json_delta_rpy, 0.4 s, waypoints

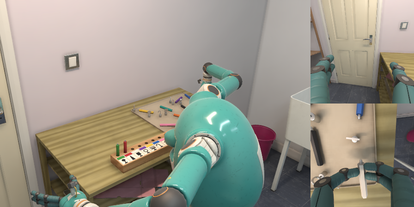R 6 -796 51, 0 -1 -100, -71 -70 0, 9, tips 0 -14 129, 12 12 130, -12 13 130. L 536 332 205, 83 -55 -5, -55 -83 -6, 126, tips 0 75 145, 12 -74 147, -12 -74 147. Base. Camera 79 1145 977, 12 -89 -45, -99 -15 3

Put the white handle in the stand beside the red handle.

{"right": {"position": {"x": -0.3, "y": -0.4, "z": 10.8}, "rotation": {"roll": 0.1, "pitch": 0.0, "yaw": 0.0}, "grip": 0.00, "thumb": {"thumb_x": 0.0, "thumb_y": 6.2, "thumb_z": -2.6}, "index": {"index_x": 0.0, "index_y": -6.2, "index_z": -2.7}, "middle": {"middle_x": 0.0, "middle_y": -5.4, "middle_z": -2.0}}, "left": {"position": {"x": 0.0, "y": -0.1, "z": -0.1}}}
